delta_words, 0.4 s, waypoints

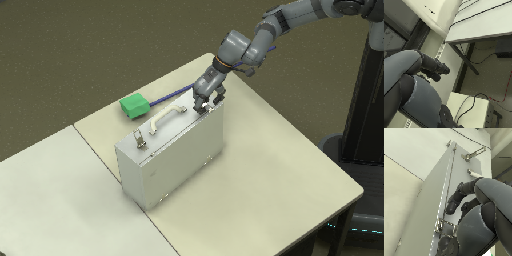R 20 1481 1343, 0 100 -1, -84 0 -54, 20, tips 17 21 108, 26 72 109, 6 43 75, -13 41 66. L 554 1297 1018, 0 100 0, 15 0 99, 96, tips 17 13 122, 29 -106 123, 6 -107 125, -18 -107 121. Camera 1734, -2 76 65, 100 2 0

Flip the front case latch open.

R left 1 down 16 near 2 close 1t500500500i500500500m500500500r500500499 L right 0
